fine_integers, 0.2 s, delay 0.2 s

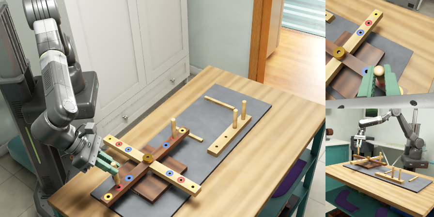R 314 -636 172, 68 -8 -73, -11 -99 0, 14. Camera 485 -1423 1013, -1 78 -63, 100 -4 -8
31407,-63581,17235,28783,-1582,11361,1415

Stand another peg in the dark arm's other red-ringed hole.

31524,-63419,16788,28792,-1592,11361,1382
